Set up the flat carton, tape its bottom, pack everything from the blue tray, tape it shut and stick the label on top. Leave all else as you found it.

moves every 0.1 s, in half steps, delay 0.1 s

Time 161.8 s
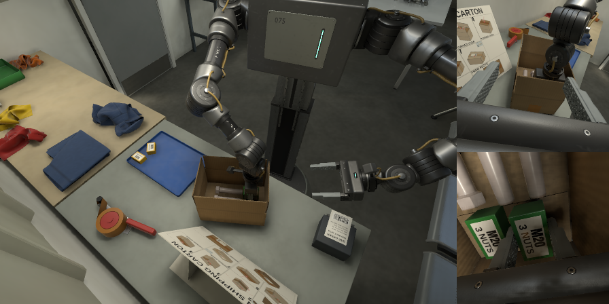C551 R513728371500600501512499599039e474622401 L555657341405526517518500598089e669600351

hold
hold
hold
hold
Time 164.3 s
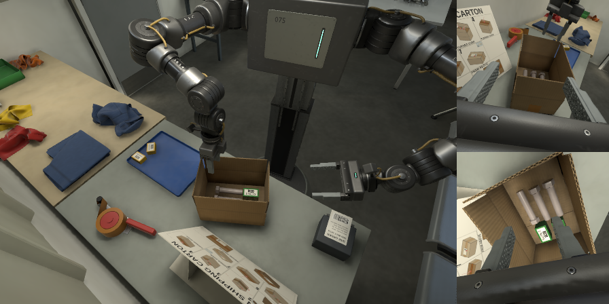C551 R475677374497599486536514592052e435582419 L555657341405526517518500598089e669600351

R384504566487536505503e424506605
R386508572491536505500e434504606
R387512574494536503505
R391516577498536502500
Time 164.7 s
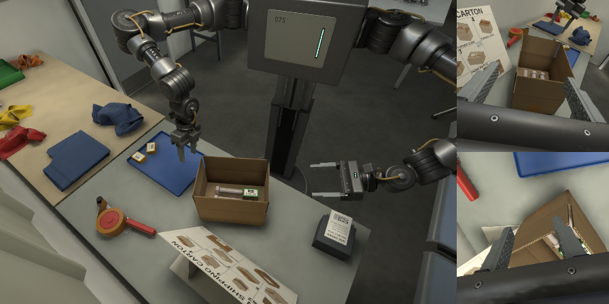C551 R450678387489597479557523579055e419583440 L555657341405526517518500598089e669600351

R393524581500536500500
R398532584502534498500
R402540588504534496500e476520596
R408546589507534493500e485516587
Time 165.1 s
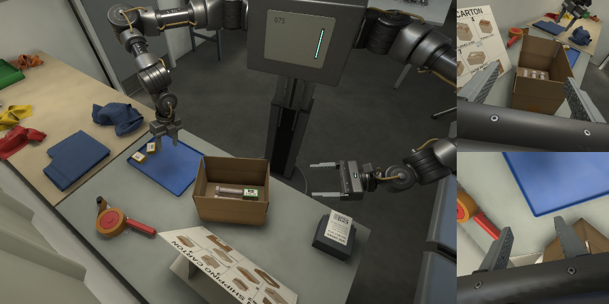C551 R425684405484597483577523559057e408588466 L555657341405526517518500598089e669600351

R412552587507534491504
R418558588507534489500
R422562588507532489505
R428566589507530487500
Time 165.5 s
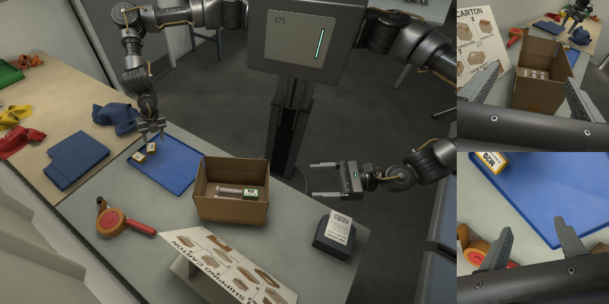C551 R409693421487599490589516542060e407592478 L555657341405526517518500598089e669600351

R435568585507530487500
R439570584508530485500e502526518
R445568579508526485500e503528508
R465542549503516492500e502518504
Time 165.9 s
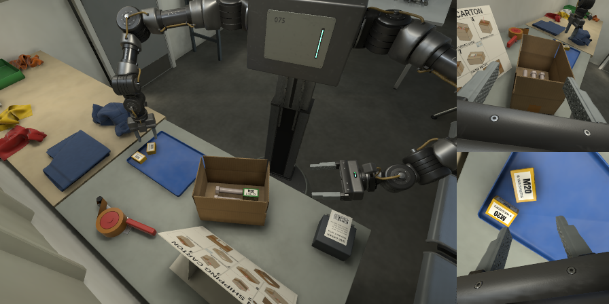C551 R395708439496600498597504522062e407598486 L555657341405526517518500598089e669600351

R488516519500506498500
hold
hold
hold
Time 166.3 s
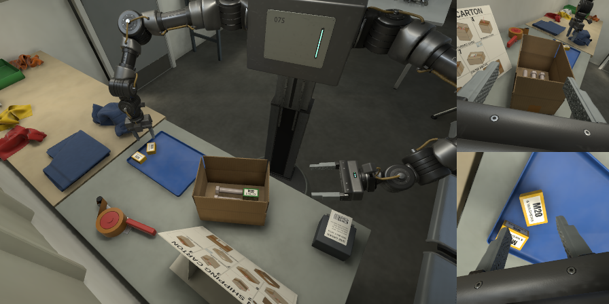C551 R390713445500600500599500515062e407600487 L554657341405526517518500598089e669600351

hold
R500536500500502500500
R502570500
R504586500
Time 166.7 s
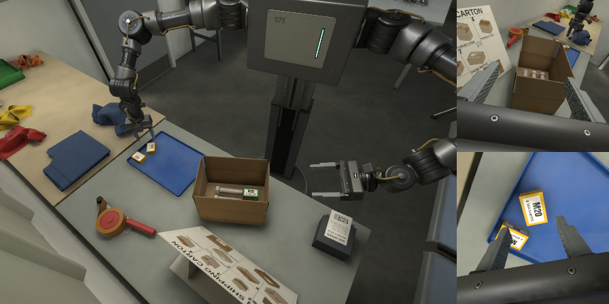C551 R390715445500600500599500515062e407602485 L555657341405526517518500598089e668600351

R502580498
R500564500
R500544502
R500520502500502500500
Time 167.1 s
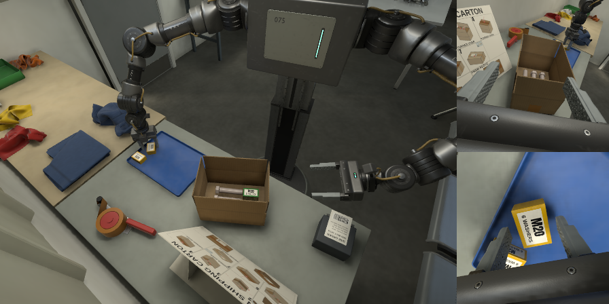C551 R390732445500600500599500514062e409612478 L554657341405526517518500598089e669600351

hold
R500500500
R502500500500500500460
R500500500500500500460
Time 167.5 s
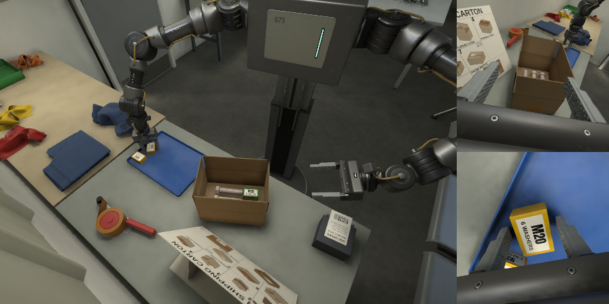C551 R390734445500600500599500513062e410615477 L555657341405526517518500598089e669600351

R500500500500500500460
R500500500500500500460
R500500500500500500460
R500500500500500500490
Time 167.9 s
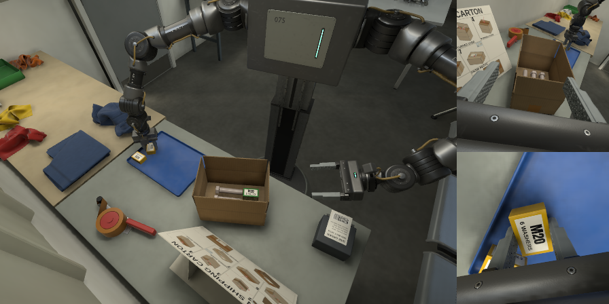C551 R390734445500600500599500513041e410615477 L555657341405526517518500598089e669600351

R500500500500500500490
R500500500500500500490
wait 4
R500468500
R500432498500498502500e485448525
R503406486498496504500
R513400469497492508500e490446537
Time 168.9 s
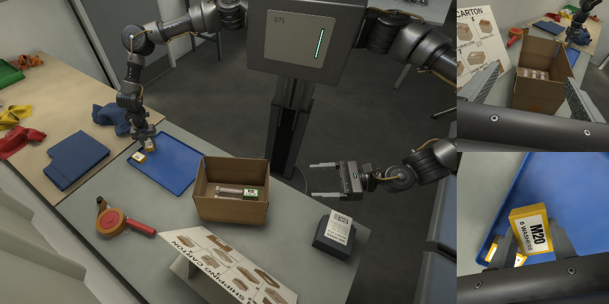C551 R390726445499600500599501514041e409610480 L554657341405526517518500598089e669600351

R523402438492484517500
R531412413489476525500
R539418400487472527500
R545422396487470527500
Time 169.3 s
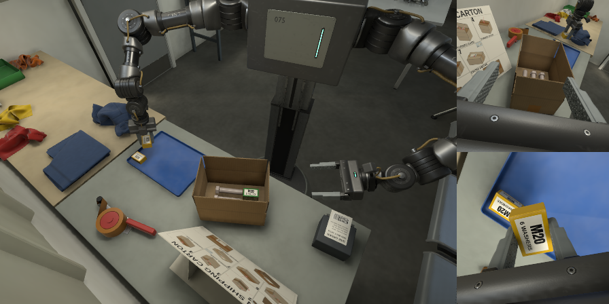C551 R396706431487599492595515526041e407600485 L555657341405526517518500598089e669600351

R554424395487470525500
R561428396486468523500
R569434397486468521500e503478436
R575442399486468517500e508474426
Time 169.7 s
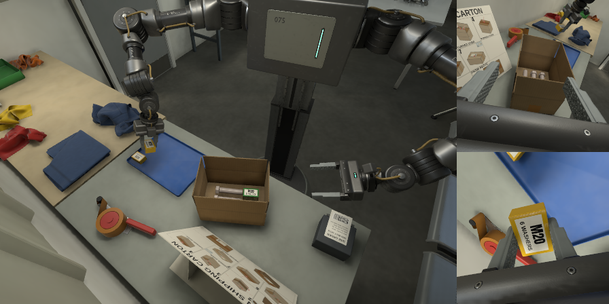C551 R408691410473594478583534544041e407595477 L555657341405526517518500598089e669600351

R583448402491468513500
R590454407493466509500
R600464412495466506500
R605470417500466502500e534484405
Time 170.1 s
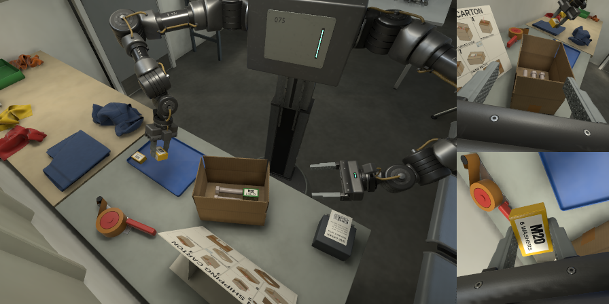C551 R426681390472589465567544559041e410591460 L555657341405526517518500598089e669600351

R615480424504466498500e541482398
R618486430509464495500e545484400
R623492439517464494500e557486398
R626494447521464492500e565490396
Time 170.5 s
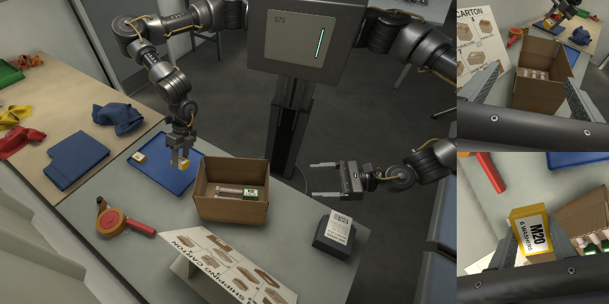C551 R450677375483591463551540576041e418588440 L555657341405526517518500598089e668600351

R631498456525466491500e575486399
R632500466529466491500e587478401
R630500474531466493500e595482406
R627502481533466493500e604492411
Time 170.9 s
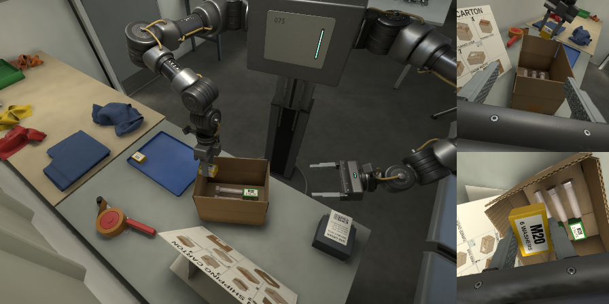C551 R477677367495598479531522592041e435585419 L554657341405526517518500598089e669600351

R614516486533472495500
R596536486526478497500
R570568483514486498500
R547596479
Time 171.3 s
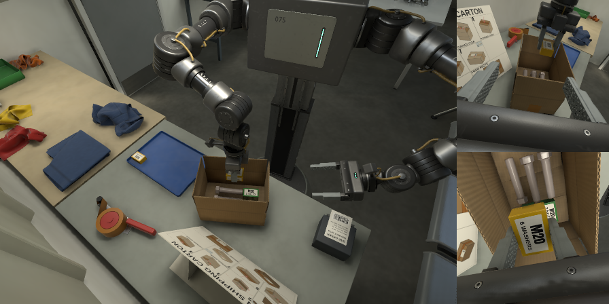C551 R501685364500600500513500599041e460589401 L555657341405526517518500598089e668600351

R531608477
R529608475
R531598473
R533590473
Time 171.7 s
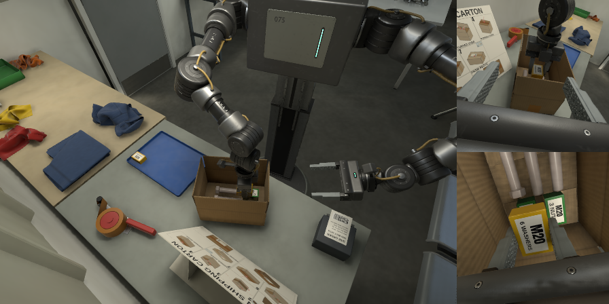C551 R507704360501600501512499599041e469602398 L554657341405526517518500598089e668600351

R522582482
R509570493
R498552498
R496534502500500500510
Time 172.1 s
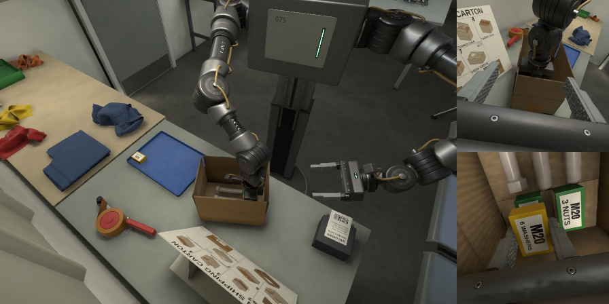C551 R511720356500600500512500599041e480615397 L555657341405526517518500598089e668600351

R496516502
R500506500
hold
hold
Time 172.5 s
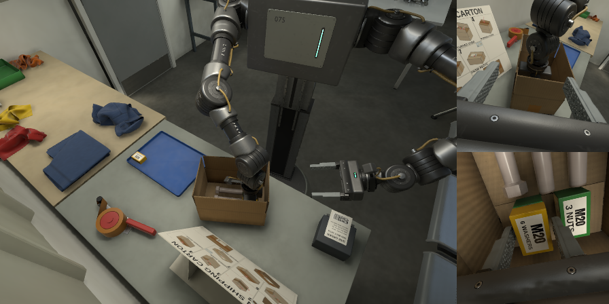C551 R511723356500600500512500599051e483619398 L555657341405526517518500598089e668600351

hold
hold
R498462502
R493422505
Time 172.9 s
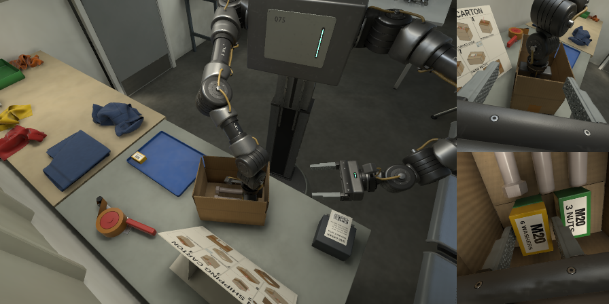C551 R511723357500600501512499599051e483619398 L555657341405526517518500598089e668600351

R478394516
R463386528e421414508
R456374532e418404517
R458372532500500500500e429404521
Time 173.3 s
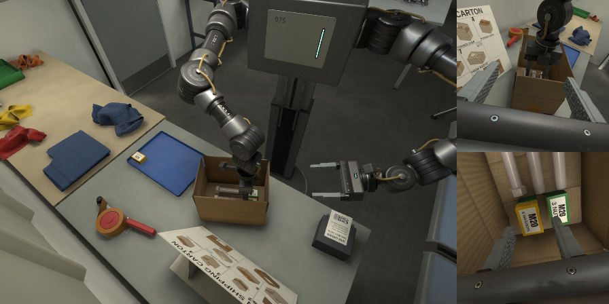C551 R506701360500600500512500599051e470605398 L555657341405526517518500598089e668600351

R453376529498502500500e433408529 Le500500500
R438398530496504502500e434406537
R408436530490508503500e416428555
R376474535483512504503e393466577
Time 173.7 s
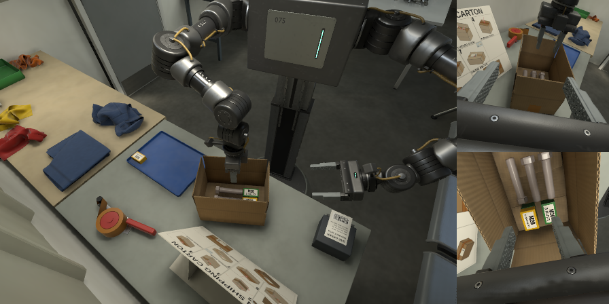C551 R495678366499600496514504599051e455586403 L555657341405526517518500598089e669600351

R359496539481514504500e390494589
R361502543483514506504e402498592
R364502548485514508500e413498595
R370502550487516509500e421498600
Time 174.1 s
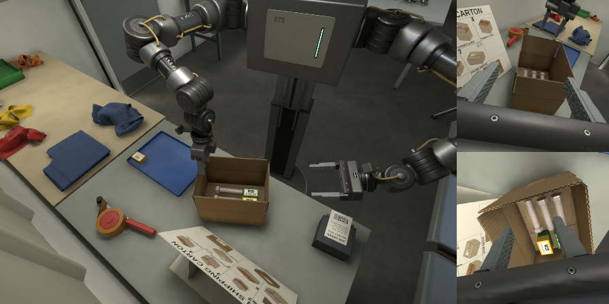C551 R466677373495599484523517596055e434581420 L554657341405526517518500598089e668600351

R373504555491516507500
R371508559495514508503
R373516563499514506500
R376526567502514504500e458514592
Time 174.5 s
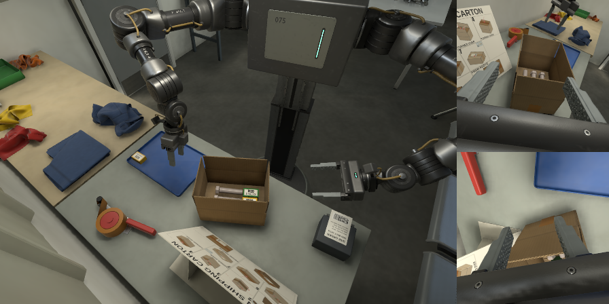C551 R436679386487597479533524591058e416583446 L555657341405526517518500598089e669600351

R380532572504514502500e467512585
R385538576506514501500
R391544577508514497500
R395550577511514495503
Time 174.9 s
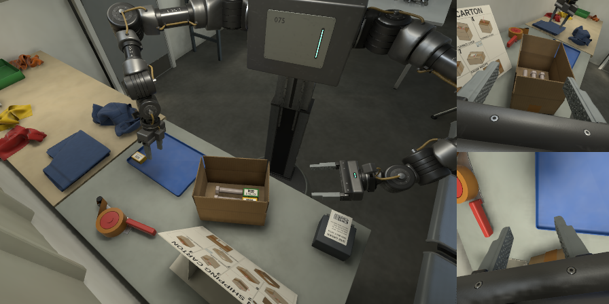C551 R415686399485598484541521589058e411586459 L555657341405526517518500598089e669600351

R399560582511514493500
R405564580511512491505
R411568581511512489500e497548528
R417568578509510487500
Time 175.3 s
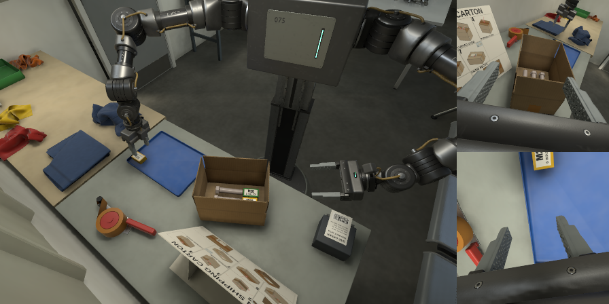C551 R394698415490599493550511586063e408592469 L554657341405526517518500598089e669600351

R421572580510512485500
R430568573507510487500
R457544546505506492500
R482516518
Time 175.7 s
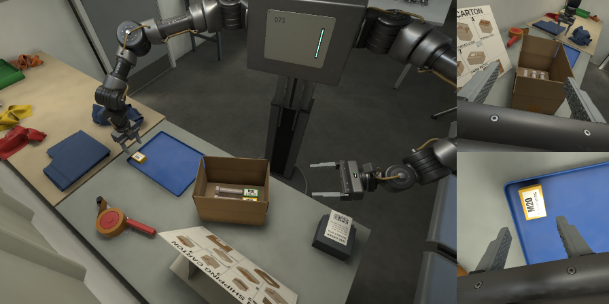C551 R378712430500600500557500582063e409603469 L554657341405526517517500598089e669600351

hold
hold
hold
hold
